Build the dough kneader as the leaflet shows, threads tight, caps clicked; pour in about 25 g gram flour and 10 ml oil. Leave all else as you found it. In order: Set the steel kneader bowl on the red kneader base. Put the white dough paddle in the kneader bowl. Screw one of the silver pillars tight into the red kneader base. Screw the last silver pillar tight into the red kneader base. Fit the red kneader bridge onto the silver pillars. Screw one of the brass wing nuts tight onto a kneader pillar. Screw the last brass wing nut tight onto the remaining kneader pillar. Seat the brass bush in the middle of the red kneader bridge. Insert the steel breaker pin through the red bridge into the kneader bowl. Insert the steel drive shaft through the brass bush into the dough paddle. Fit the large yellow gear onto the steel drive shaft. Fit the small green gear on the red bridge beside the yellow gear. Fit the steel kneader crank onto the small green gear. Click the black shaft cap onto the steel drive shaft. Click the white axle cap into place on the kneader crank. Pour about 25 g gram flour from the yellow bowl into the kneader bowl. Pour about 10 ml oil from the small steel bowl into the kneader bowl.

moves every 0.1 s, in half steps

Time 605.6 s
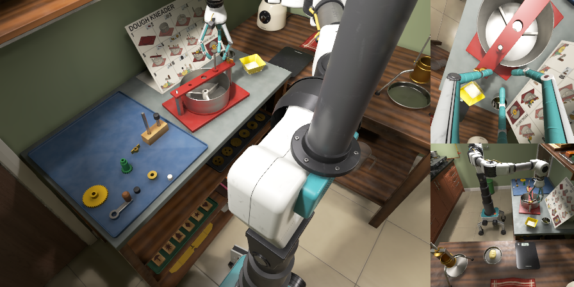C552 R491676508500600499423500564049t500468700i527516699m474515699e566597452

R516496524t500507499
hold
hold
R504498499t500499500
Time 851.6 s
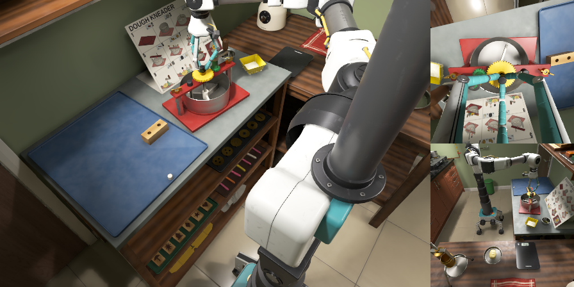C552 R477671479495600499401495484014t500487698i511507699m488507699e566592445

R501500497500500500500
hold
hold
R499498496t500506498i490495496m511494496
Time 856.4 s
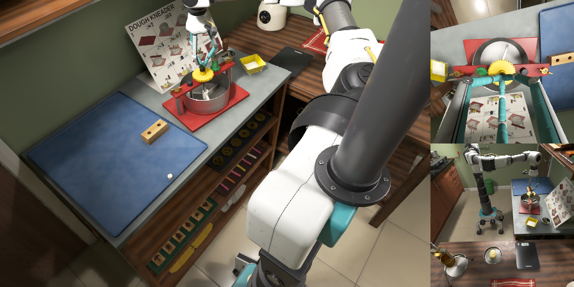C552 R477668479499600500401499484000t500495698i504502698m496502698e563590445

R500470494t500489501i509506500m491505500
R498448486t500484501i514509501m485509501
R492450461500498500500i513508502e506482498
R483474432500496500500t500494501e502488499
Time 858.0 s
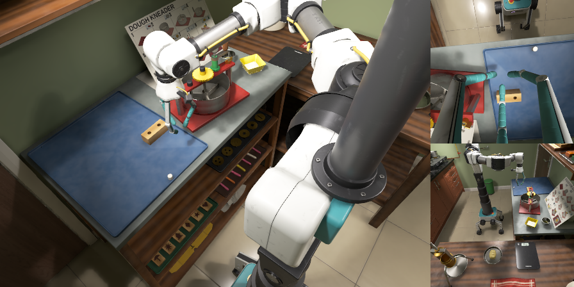C552 R457684414500600500404500472030t500479700i518511700m481511699e543594444

R462548365498492501500
R460548368498494501500e411528478
R462550374500494500500
R466552387501494502500
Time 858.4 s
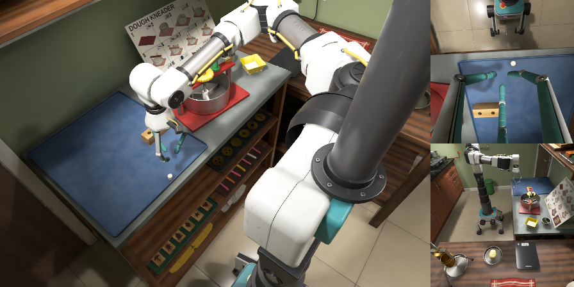C552 R450692393500600500405500469030t500479700i518511700m481511699e528599440

R477550421
R487546454
R496532482
R500516494
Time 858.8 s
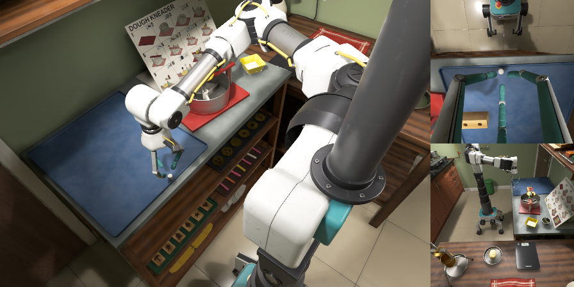C552 R448699385499600500405499467030t500479700i518511700m481511699e520604437

hold
hold
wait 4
R501508497
R502520499
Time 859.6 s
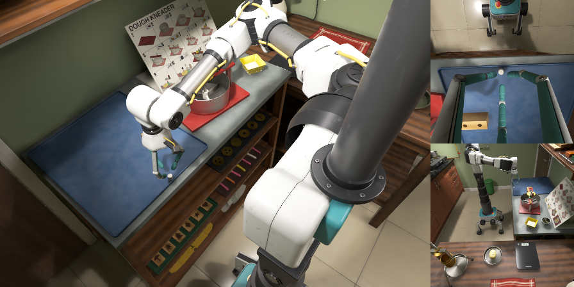C552 R448700385499600500405499467030t500479700i518511700m481511699e520605437

R504538499
R504546499
R504544499
R501534497
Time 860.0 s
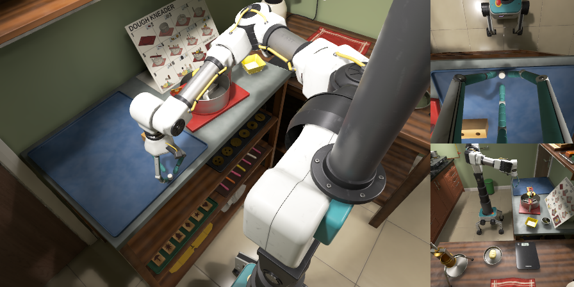C552 R448706385499600500405499467030t500479700i518511700m481511699e520609437

hold
hold
hold
R501500497
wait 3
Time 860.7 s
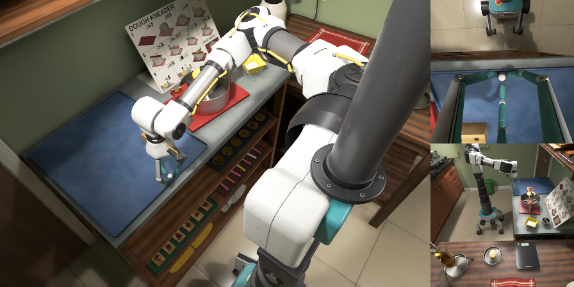C552 R448710385499600500406499467029t500479699i518511700m481511699e520611436

Rt500499500
R501500497
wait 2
Rt500503500i496498500m504498500
R503500495
Rt500501500i498499500m501500500
Rt500507498i491494497m508495497
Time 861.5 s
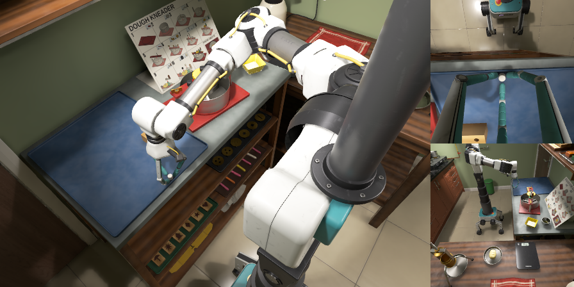C552 R448710385499600500406499467023t500482699i515509700m485509699e520611436

Rt500513496i484490494m516491494
R501498497t500514495i483490493m517490493
Rt500504499i495497498m504498499
Rt500500501i501499500m499500501
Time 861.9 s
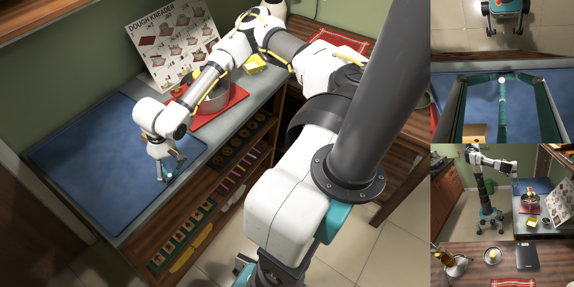C552 R449710385499600500405499467011t500487698i509506698m490506697e520611436

Rt500499501m498500501
Ri502500501m498500501
Ri502501501
Ri500500501
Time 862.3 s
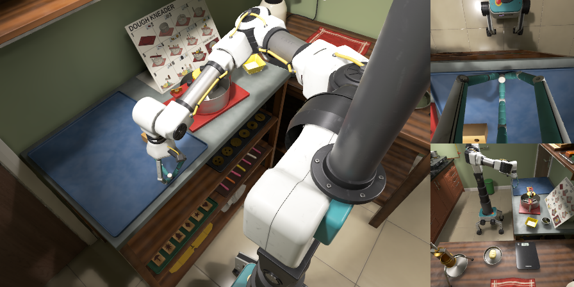C552 R449710385499600500405499467016t500485699i512507699m487507699e520611436

Rt500504499i495497499m505498499
Rt500506498i492495497m507496497
Rt500506498m507496497
Rt500507498i491495496m508496497
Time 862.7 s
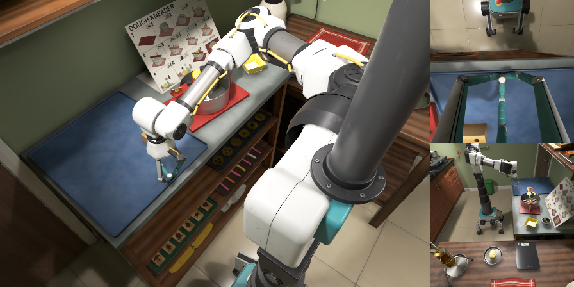C552 R449710385499600500405499467012t500487698i511506699m489506698e520611436

R501490497t500509497i489494495m510495496
R502476499i488493495m511494496
R506458513e518470511
R514444538e538458520
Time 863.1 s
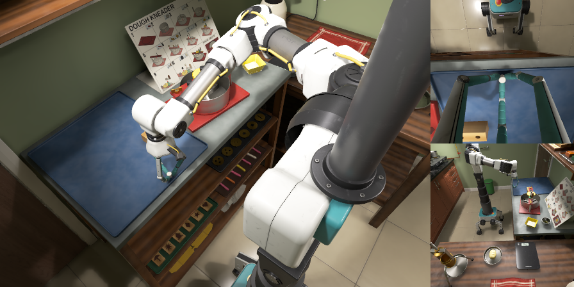C552 R449707385499600500406499467011t500488698i510506698m489505698e521609437

R525436567e563450528
R534434594
R541436611498500501500
R544436618
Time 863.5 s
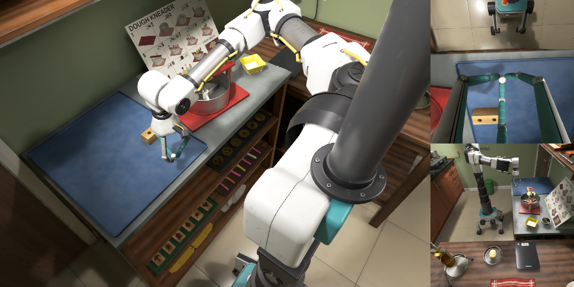C552 R454697399499600500406499467011t500488698i510506698m489505698e533601442

R544436620
R544436618
R544438618e589468510
R542438619501500502500e582466506
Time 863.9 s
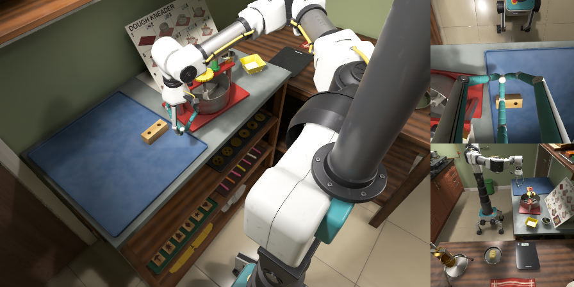C552 R461687420498600499406498467011t500488698i510506698m489505698e549596445

R542436619i489492495m512495496
R544438618
R544436618
R544438618
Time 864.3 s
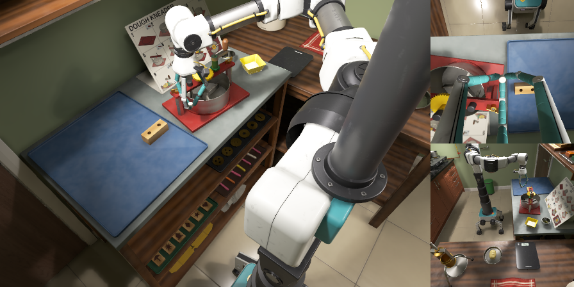C552 R468677440497600498406497467011t500488698i511506698m490506698e561592445

R544436618
R542436619501500502500e541484496
R544436618e534484496
R542436621e520480496
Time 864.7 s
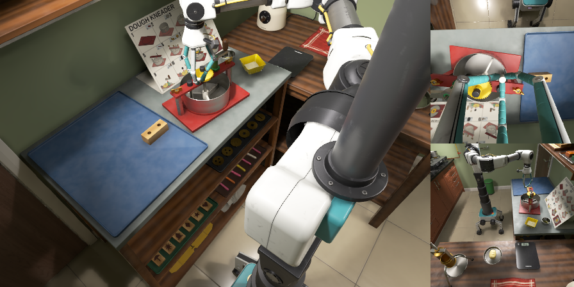C552 R475666460496600498406496467011t500488698i511506698m490506698e568589444

R544438618
R544438618
R539438611
R537448597501500502500
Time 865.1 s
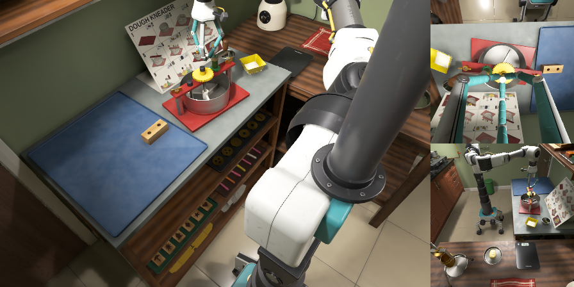C552 R482657481496600498406495467011t500488698i511506698m490506698e570586444

R527468573
R516494545
R509510522
R504514505
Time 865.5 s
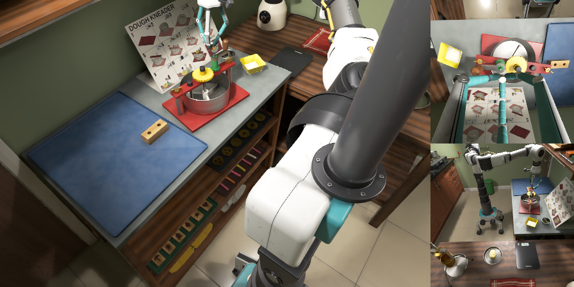C552 R486654491495600497406494467011t500488698i511506698m490506698e568586444

R502510499502500499500
hold
R501502496
hold
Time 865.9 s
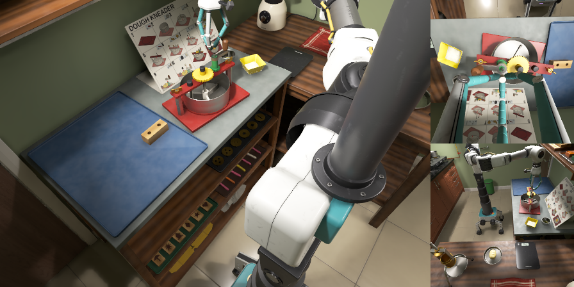C552 R486656492495600498406495467011t500488698i511506698m490506698e568587444

hold
hold
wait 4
Ri487493495m510494496
hold
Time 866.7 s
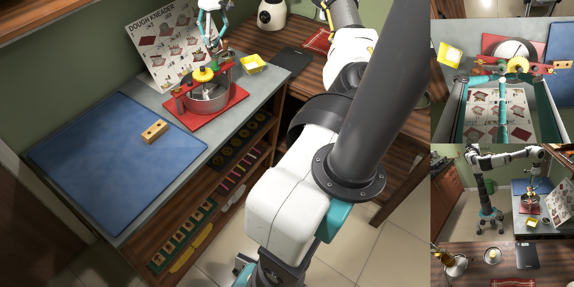C552 R486656491495600498406495467011t500488698i511506698m490506698e568587444

hold
R499496496
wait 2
R506500492
R511506488
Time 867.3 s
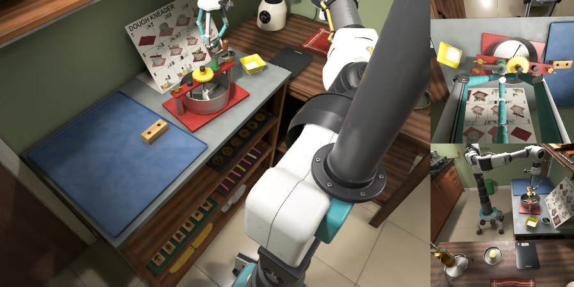C552 R486656491495600498406495467011t500488698i510506698m489505698e568587444

R516510484e520504498
R516512484e518504498
R511510488e514500498
R506508492
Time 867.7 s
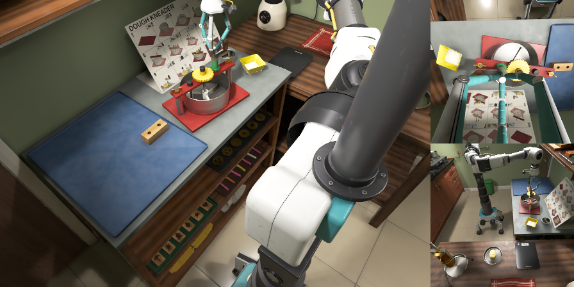C552 R488658489495600498406495467011t500488698i510506698m489505698e572587444

R503506495
R501504496i488492495m511496496
R501506496
R501504496
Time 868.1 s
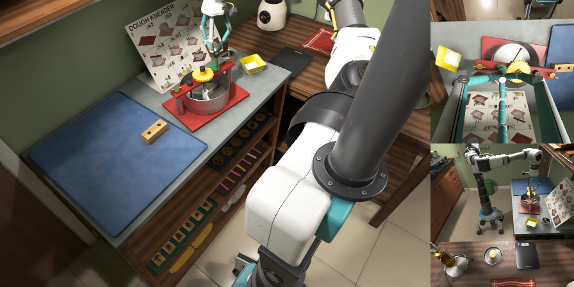C552 R489660489495600498406495467011t500488698i511506698m490506698e572588443

R499506496
R499504498
hold
hold
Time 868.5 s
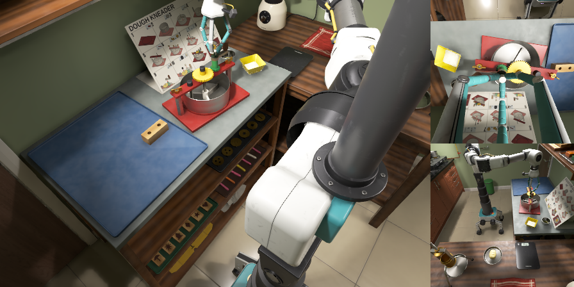C552 R489661489495600498406495467011t500488698i511506698m490506698e572588444

R501498496
hold
hold
R501502496
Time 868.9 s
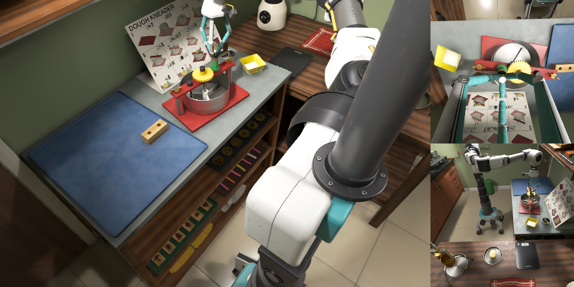C552 R489661489495600498406495467011t500488698i511506698m490506698e572588444

R503506495
hold
hold
R501500497t501508497m510494496
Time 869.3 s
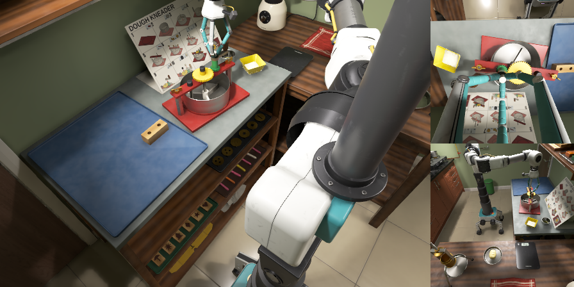C552 R489662489495600498406495467011t500488698i511506698m490506698e572588444

hold
hold
hold
R501496496
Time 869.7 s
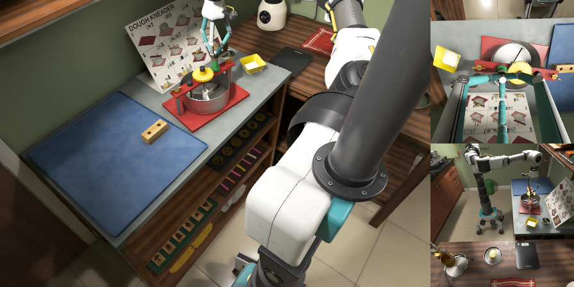C552 R489662489495600498406495467011t500488698i511506698m490506698e572589444

hold
hold
hold
Rt500504499i493496498m505497498
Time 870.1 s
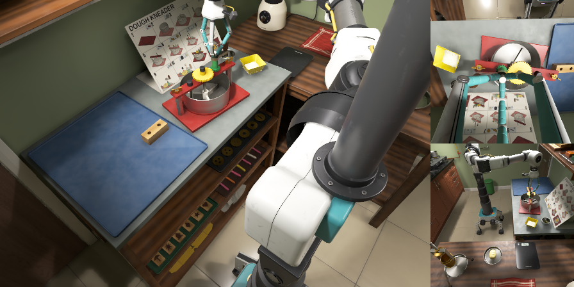C552 R489662489495600498406495467011t500488698i511506698m490505698e572589444

Rt500501500i500500501m500500501
Rt500499500i501500500m499500500
Rt500498500i501500500m499501500
Ri501500499
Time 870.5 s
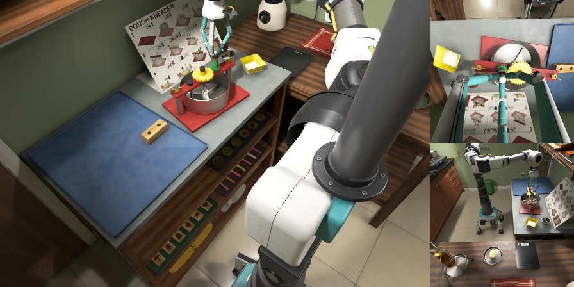C552 R489662489495600498406495467015t500486698i512507699m488507699e572589444

hold
R501492496t500501500
R501480496
R499472496
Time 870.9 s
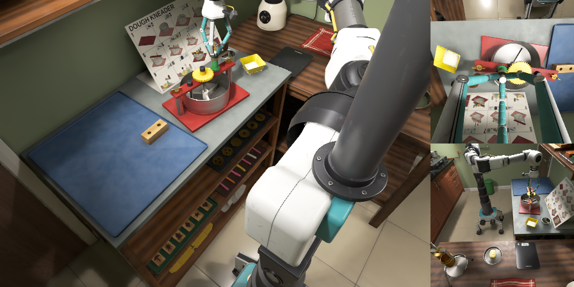C552 R489662489495600498406495467015t500487698i513507698m488507699e572588444

R496468495502500493500
R494474495503500491500
hold
hold
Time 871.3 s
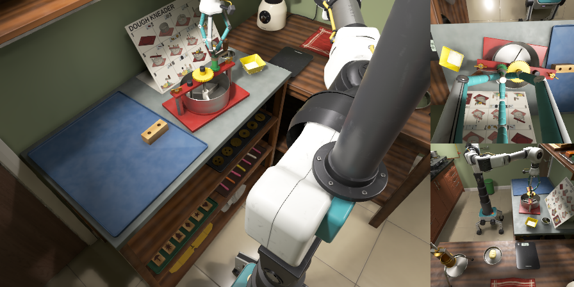C552 R488658489499600499406499467015t500487698i513507698m488507699e570587444

hold
hold
hold
Rt500499501i500500501m501500501
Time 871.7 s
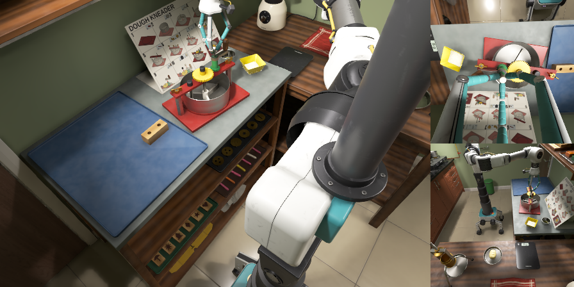C552 R488657489499600500406499467016t500487698i513507698m488507699e570587444

Rt500501501i498499501m503499501
Rt500502501m503498501
Rt500504500i496498500m504497500
Rt500503499i495497498m505497498
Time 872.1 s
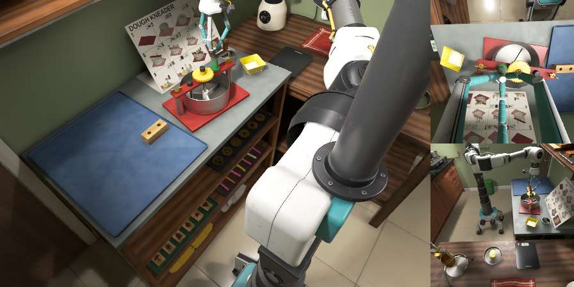C552 R488657489499600500406499467013t500488700i512507700m489506700e570587444

Rt500510496i486491494m515492493
Rt500517493i477486489m524487488
Rt500519492i474486487m525486487
Rm524487489
